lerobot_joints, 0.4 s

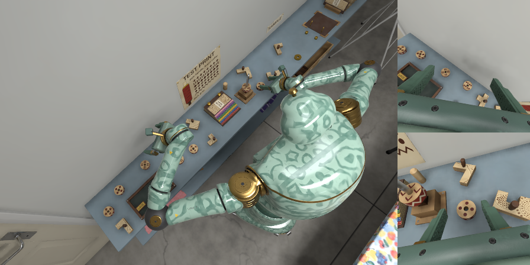R joints 58 75 -78 132 30 -58 -92, 487 -282 72, 75 14 -65, 18 -98 0, 67. L joints 84 75 -51 134 107 -137 -49, 467 406 309, 59 42 -69, 59 -81 1, 110. Torso joints 280. Base. Camera 29 382 1182, 36 -15 -92, -57 -82 -9
{"right_j1.pos": 58.0, "right_j2.pos": 74.6, "right_j3.pos": -78.2, "right_j4.pos": 131.6, "right_j5.pos": 29.8, "right_j6.pos": -58.5, "right_j7.pos": -91.9, "right_grip.pos": 61, "left_j1.pos": 84.1, "left_j2.pos": 75.0, "left_j3.pos": -51.0, "left_j4.pos": 134.1, "left_j5.pos": 106.5, "left_j6.pos": -137.0, "left_j7.pos": -48.5, "left_grip.pos": 100, "t1.pos": 279.8, "forward.pos": 0.0, "left.pos": 0.0, "turn_left.pos": 0.0}

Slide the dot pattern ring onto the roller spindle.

{"right_j1.pos": 57.4, "right_j2.pos": 73.7, "right_j3.pos": -78.4, "right_j4.pos": 130.4, "right_j5.pos": 28.7, "right_j6.pos": -58.1, "right_j7.pos": -91.6, "right_grip.pos": 61, "left_j1.pos": 84.1, "left_j2.pos": 75.0, "left_j3.pos": -51.1, "left_j4.pos": 134.0, "left_j5.pos": 106.5, "left_j6.pos": -137.1, "left_j7.pos": -48.5, "left_grip.pos": 100, "t1.pos": 279.8, "forward.pos": -0.1, "left.pos": -0.2, "turn_left.pos": 0.0}
